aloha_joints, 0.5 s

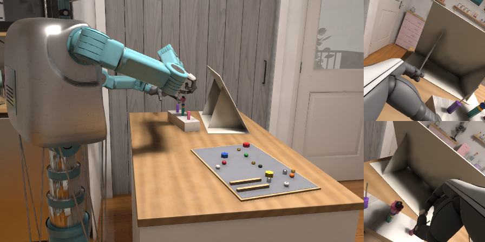R joints 70 10 -64 84 27 -92 81, 578 -20 162, 5 16 -99, 94 -33 -1, 2, tips 18 34 106, 18 58 108, 7 45 63. L joints 52 15 2 35 78 -67 -6, 635 193 95, -8 -92 -37, -99 4 12, 96, tips 15 12 123, 21 -106 124, 4 -106 125. Torso joints 381. Base. Camera -360 -1256 463, 57 77 -27, 81 -59 2
[0.901, 0.256, 0.030, 0.615, 1.356, -1.178, -0.099, 1.00, 0.015, 0.012, 0.123, 0.021, -0.106, 0.124, 0.004, -0.106, 0.125, 1.214, 0.166, -1.125, 1.463, 0.470, -1.609, 1.419, 0.03, 0.018, 0.034, 0.106, 0.018, 0.058, 0.108, 0.007, 0.045, 0.063, 0.381, 0.000, 0.000, 0.000]

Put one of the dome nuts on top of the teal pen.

[0.902, 0.256, 0.030, 0.612, 1.357, -1.178, -0.100, 1.00, 0.015, 0.012, 0.123, 0.021, -0.106, 0.124, 0.004, -0.106, 0.125, 1.230, 0.065, -1.141, 1.301, 0.452, -1.511, 1.370, 0.00, 0.018, 0.038, 0.104, 0.019, 0.053, 0.105, 0.007, 0.045, 0.063, 0.381, 0.000, 0.000, 0.000]
